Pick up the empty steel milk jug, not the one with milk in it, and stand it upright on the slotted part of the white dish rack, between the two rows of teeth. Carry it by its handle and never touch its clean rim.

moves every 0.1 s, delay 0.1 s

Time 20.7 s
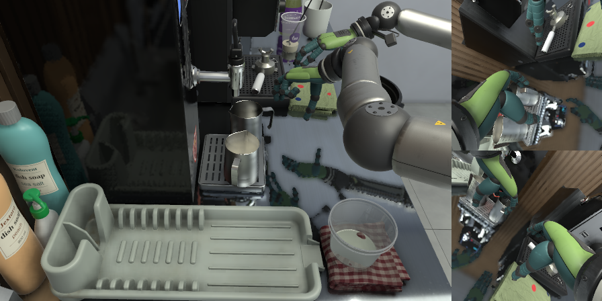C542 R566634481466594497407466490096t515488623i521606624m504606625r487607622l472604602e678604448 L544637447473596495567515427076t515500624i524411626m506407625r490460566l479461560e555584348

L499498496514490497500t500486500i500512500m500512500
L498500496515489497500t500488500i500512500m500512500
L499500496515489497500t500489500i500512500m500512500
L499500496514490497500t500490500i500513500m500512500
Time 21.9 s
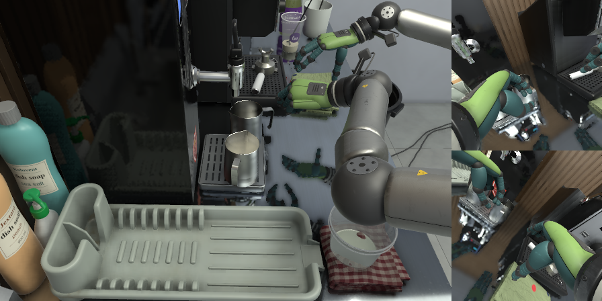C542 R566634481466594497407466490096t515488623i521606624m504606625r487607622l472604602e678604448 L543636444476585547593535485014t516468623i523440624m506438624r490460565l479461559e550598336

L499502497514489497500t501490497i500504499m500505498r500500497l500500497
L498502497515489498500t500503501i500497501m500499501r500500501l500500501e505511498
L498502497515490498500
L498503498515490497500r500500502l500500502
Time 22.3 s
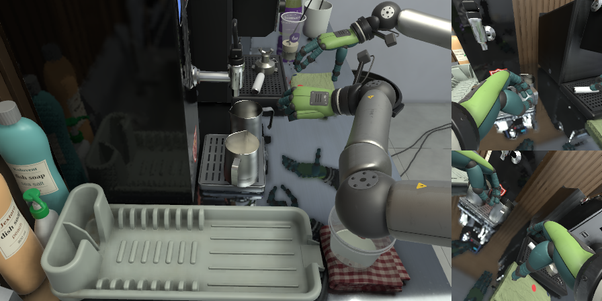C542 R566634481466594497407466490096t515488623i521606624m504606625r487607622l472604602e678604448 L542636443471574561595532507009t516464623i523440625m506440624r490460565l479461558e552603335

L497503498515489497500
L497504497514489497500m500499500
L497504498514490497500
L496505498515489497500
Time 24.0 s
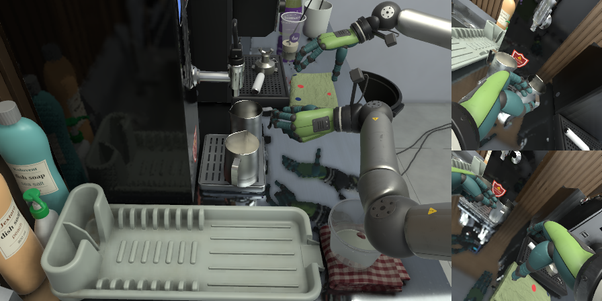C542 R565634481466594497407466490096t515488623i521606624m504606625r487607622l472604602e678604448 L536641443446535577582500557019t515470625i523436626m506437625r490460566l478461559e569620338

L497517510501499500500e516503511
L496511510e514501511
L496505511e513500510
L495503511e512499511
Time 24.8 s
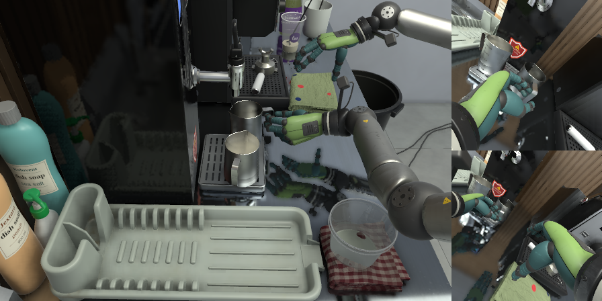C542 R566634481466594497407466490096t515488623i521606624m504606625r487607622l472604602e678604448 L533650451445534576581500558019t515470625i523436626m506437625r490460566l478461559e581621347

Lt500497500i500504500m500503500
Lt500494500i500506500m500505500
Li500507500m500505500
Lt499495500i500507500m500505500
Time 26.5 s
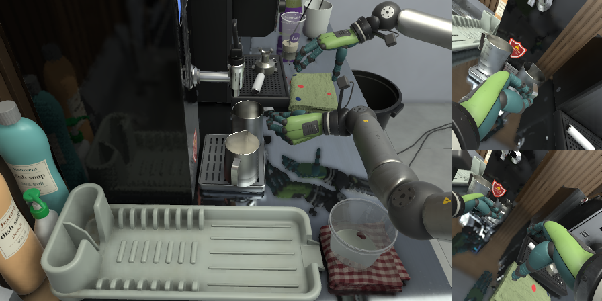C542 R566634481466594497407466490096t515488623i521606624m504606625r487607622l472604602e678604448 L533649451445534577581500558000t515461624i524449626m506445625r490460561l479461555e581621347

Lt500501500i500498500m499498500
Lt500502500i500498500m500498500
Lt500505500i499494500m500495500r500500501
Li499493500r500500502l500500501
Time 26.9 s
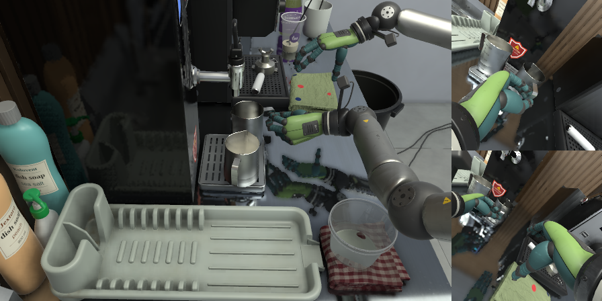C542 R566634481466594497407466490096t515488623i521606624m504606625r487607622l472604602e678604448 L533649451445534577581500558003t514463624i524447626m506443625r490460563l479461557e581621347

Lt501503500i500494500m500498500l500500502
Lr500500502
Ll500500502
hold
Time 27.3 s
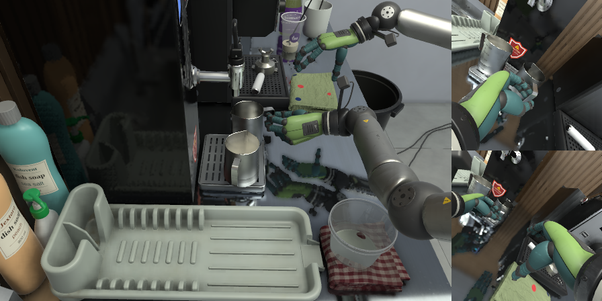C542 R566634481466594497407466490096t515488623i521606624m504606625r487607622l472604602e678604448 L533649451445534577581500558012t515467624i523440626m506439625r490460565l479461558e581621347

hold
L499500502
L498500503
L499500502
hold
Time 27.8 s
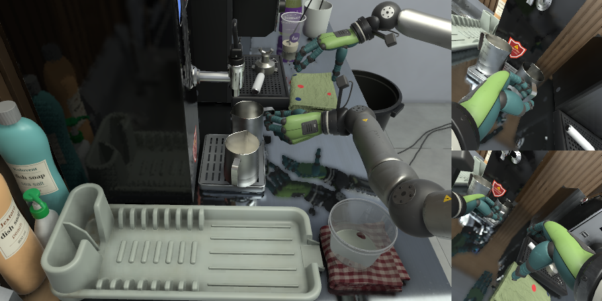C542 R566634481466594497407466490096t515488623i521606624m504606625r487607622l472604602e678604448 L533649452445534577581500558012t515467624i524439626m506439625r490460566l478461560e581621347

hold
Lt500495500i500506500m500505500
hold
Li500507500m500505500
Lt500496500i500507499m500505500
Lt500501500m500503500
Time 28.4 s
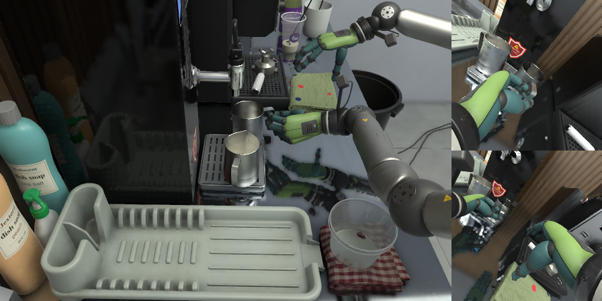C542 R566634481466594497407466490096t515488623i521606624m504606625r487607622l472604602e678604448 L533649452445534577581500558004t515463624i524444626m506443626r490460566l478461560e581621347

Lt500493498i499503499m500503498l500500499
Lt501485494i498505497m500506496r500500497l501500497
Lt502479492i498507497m500508495
Li498507496r500500497
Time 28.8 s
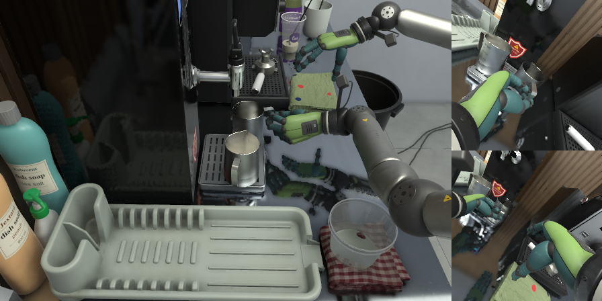C542 R566634481466594497407466490096t515488623i521606624m504606625r487607622l472604602e678604448 L533649452445534577581500558000t515462624i524449625m506445625r490460565l479461559e581621347

Li498508497m499509495r500500497l501500498
Lm499510495l500500498
Lr500500497l500500498
Lr500500497l500500498
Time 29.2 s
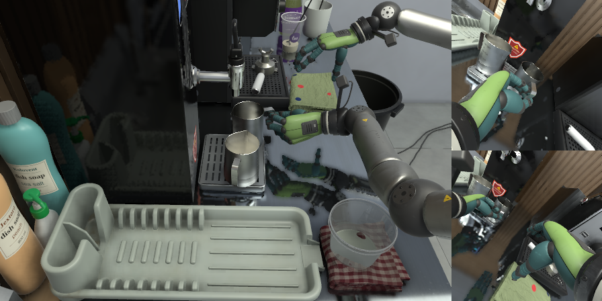C542 R566634481466594497407466490096t515488623i521606624m504606625r487607622l472604602e678604448 L533649452445534577581500558000t515460624i524449625m507445625r491460561l479461556e581621347

hold
Lt503482493r500499498l500499498
L501493500
L503482500e491496498
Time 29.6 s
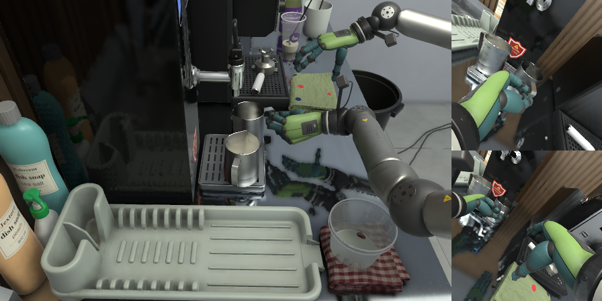C542 R566634481466594497407466490096t515488623i521606624m504606625r487607622l472604602e678604448 L533649452445534577581500558000t515460624i524449625m507446625r491460558l479460553e581621347

L504474500r499499499l500499498e486492498
L505472500e484489499
L506472498i497511495m499506497r499499499e482487499
L508472495e482488497
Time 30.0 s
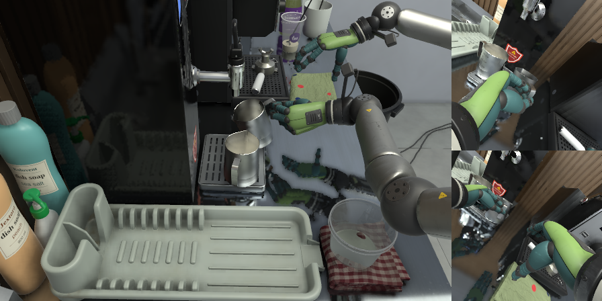C542 R566634481466594497407466490096t515488623i521606624m504606625r487607622l472604602e678604448 L534642452445534576581500558000t517460624i524446626m507448624r490459557l478459552e576618347

L512471488t499482493i497514494m499503498r500499499l500499500e486497491
L519469480e487504486
L524468473e488507483
L526467469e495513482
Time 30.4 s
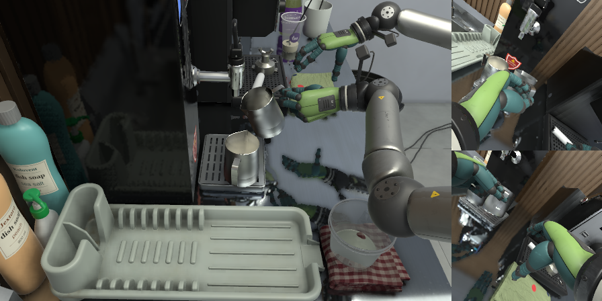C542 R566634481466594497407466490096t515488623i521606624m504606625r487607622l472604602e678604448 L541627447445534577581500558000t517460624i525446626m506448624r490458556l478458551e569616343

L524468465e502519480
L520469461500501501500e501519479
L511472457e497517474
L500477453
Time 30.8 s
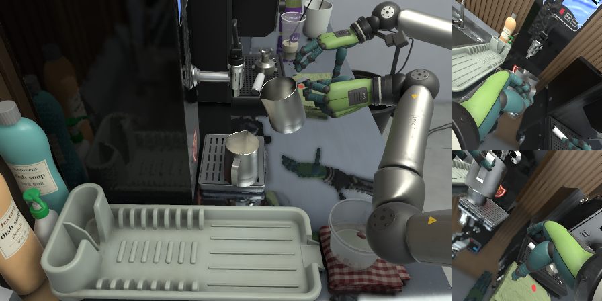C542 R566634481466594497407466490096t515488623i521606624m504606625r487607622l472604602e678604448 L551614432446534577582500557000t517460624i526446626m506448624r490458556l478458551e568623334

L490483451
L481489452500500500500e492515459
L475494453e504523455
L472497454e509524453
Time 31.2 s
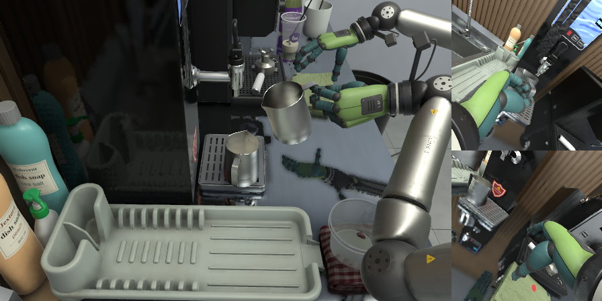C542 R565634481466594497407466490096t515488623i521606624m504606625r487607622l472604602e678604448 L548606411447535577582499557000t517460624i526446626m506447624r490458556l478458551e564628319

L468501456e501514451
L464505459t498483493i495513494r500499499e491502449
L461510464e488495449
L459515469500500501500e489492451
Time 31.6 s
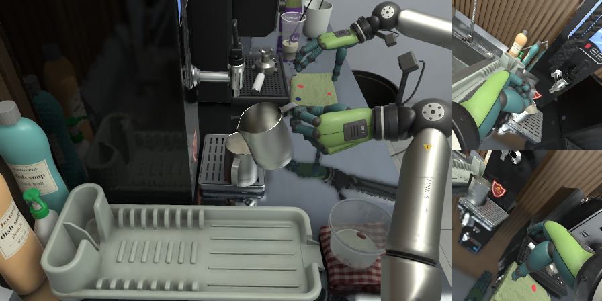C542 R565634481466594497407465490096t515488623i521606624m504606625r487607622l472604602e678604448 L534607392447535577582499557000t517460624i526446626m506448624r490458556l478458551e564634298

L457519473e491490454
L457520476e493489459
L457521477e494487463
L456521476e495486466
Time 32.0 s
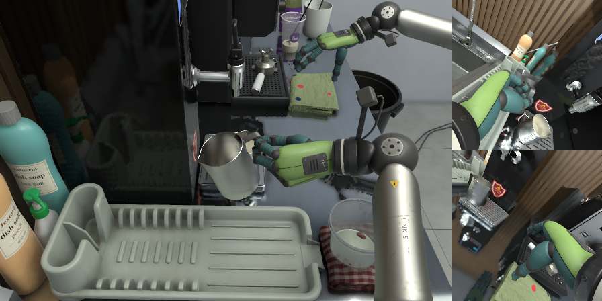C542 R565634481466594497407466490096t515488623i521606624m504606625r487607622l472604602e678604448 L516614380447534578583500556000t516460624i524446626m506448624r490457556l478458551e560630278

L456521476e496486469
L457520476i496514494m500504499e496486474
L459520478e497488479
L464520482e498491486
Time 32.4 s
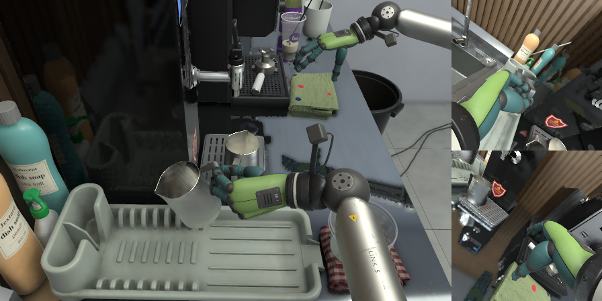C542 R565634481466594497407466490096t515488623i521606624m504606625r487607622l472604602e678604448 L499622371447534578583500556000t516460624i524446626m506448624r490457556l478458551e558624265

L472520487e502499493
L479521493e508509501
L485521497e510513506
L490521499e511513507
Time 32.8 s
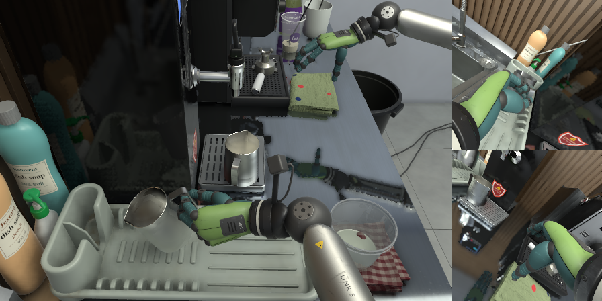C542 R565634481466594497407466490096t515488623i521606624m504606625r487607622l472604602e678604448 L484632364447534578583500556000t516460624i523445626m506448625r490457556l478458551e559623261

L494519500e513515508
L498517500e513514507
L500513500
Lt498484493i498515494
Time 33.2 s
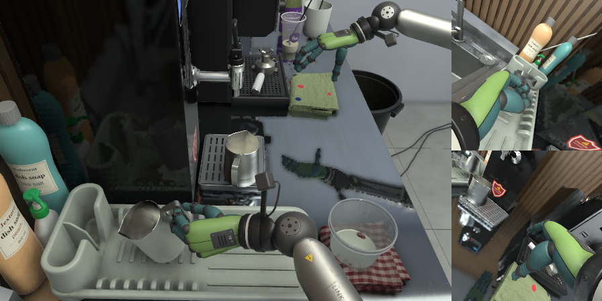C542 R566634481466594497407466490096t515488623i521606624m504606625r487607622l472604602e678604448 L481641364447535578583500556000t516460624i523445626m506448625r490457556l478458551e564629264

hold
hold
L494499499
L489500499i497513495
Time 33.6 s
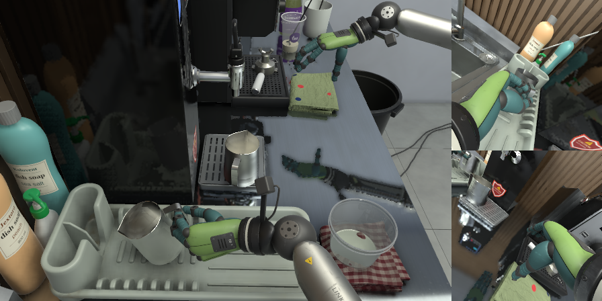C542 R566634481466594497407466490096t515488623i521606624m504606625r487607622l472604602e678604448 L481643364447535577582500557000t516460624i524446626m506448625r490457556l478458551e565630265

L492502499
L498504501
L503506502
L505506502e508508504
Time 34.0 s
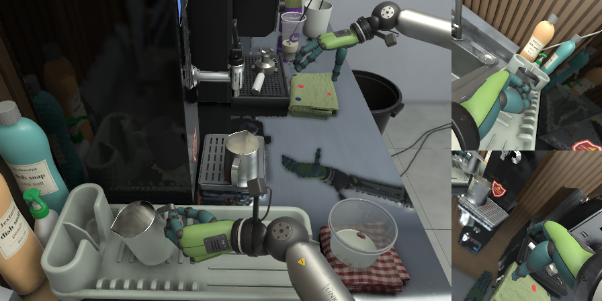C542 R566634481466594497407466490096t515488623i521606624m504606625r487607622l472604602e678604448 L478644363447535577582500557000t515460624i525447626m506447625r490457556l478458551e564630266

L505504501
hold
hold
hold
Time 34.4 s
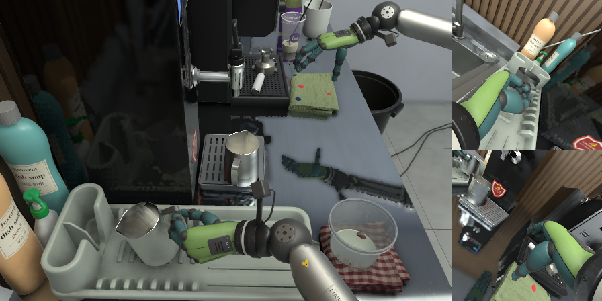C542 R565634481466594497407466490096t515488623i521606624m504606625r487607622l472604602e678604448 L479645364447535577582500557000t515460624i525447626m506447625r490457556l478458551e567632267

hold
L504504502500499501500t498485495i496510496m499503499
L507508503500498501500t498487495i496509496m500502499
L509510504500498500500t498489496i497508496m500501499
L508510503500498500500t499490496e513511508
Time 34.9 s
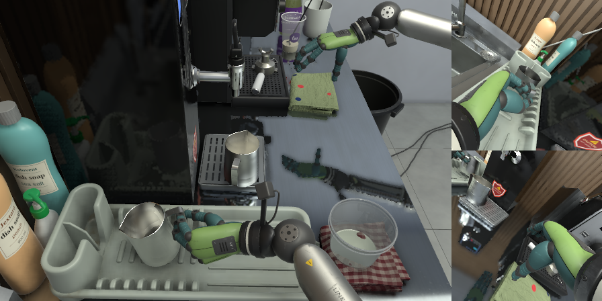C542 R566634481466594497407466490096t515488623i521606624m504606625r487607622l472604602e678604448 L481647365446534577582500558000t515460624i524447626m506447626r490457556l478458551e568634268

L507510503500498501500t500491497e516513510
L506509502500498501500i498507497e514511509
L504505501t500492498e508506505
Lt500492497i499506498
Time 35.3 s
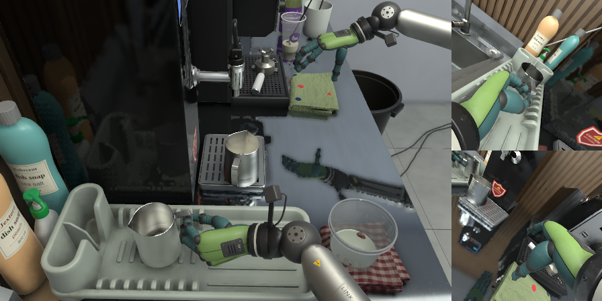C542 R566634481466594497407466490096t515488623i521606624m504606625r487607622l472604602e678604448 L484651366443534575580501560000t514461624i524448625m507445626r490457556l478458551e574638271

hold
Lt501492497
Li498505498
hold
Lt501494499i499504499
Lt500498500i500501500m500501500
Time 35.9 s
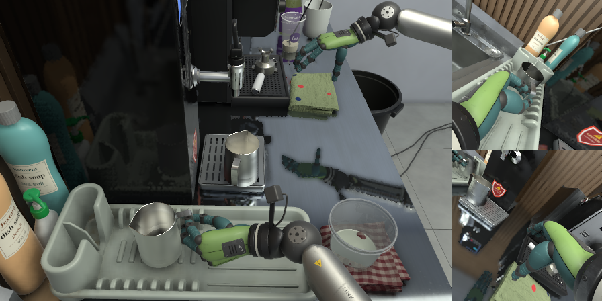C542 R566634481466594497407466490096t515488623i521606624m504606625r487607622l472604602e678604448 L484652366443534575580501560000t514461624i523448625m507445626r490457556l478458551e574639272

Lt500501500i501500500m500499500
Li500499500m500498500
Lt500502499i500498499
Lt500502500i500497500m500497500
